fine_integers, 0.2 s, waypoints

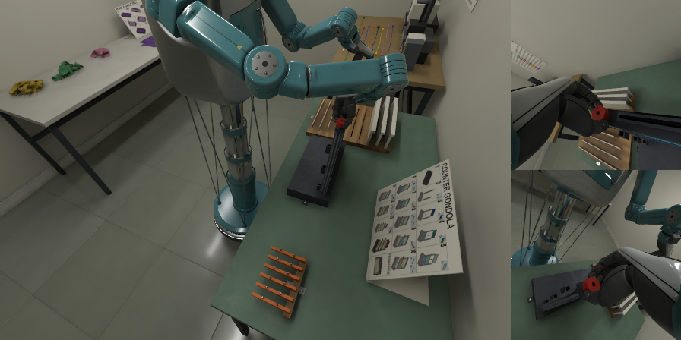R 479 -116 1146, 0 -1 -100, -61 79 -1, 24, tips 14 27 125, 25 65 126, 6 66 125. L 480 214 1145, 0 1 -100, -72 -69 -1, 24, tips 16 -28 124, 23 -68 125, 6 -66 125. Base. Camera 502 -772 1600, -31 60 -74, 91 41 -5
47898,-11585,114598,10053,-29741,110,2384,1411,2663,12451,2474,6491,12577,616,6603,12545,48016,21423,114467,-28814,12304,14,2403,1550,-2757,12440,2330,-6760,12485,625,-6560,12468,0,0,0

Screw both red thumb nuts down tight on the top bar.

47761,-11384,114896,4038,-31166,68,924,1589,4072,12085,2305,5649,12326,601,6010,12345,47919,21457,114729,-25928,17658,15,938,1636,-4029,12115,2297,-6113,12356,621,-5887,12241,-5,-7,1
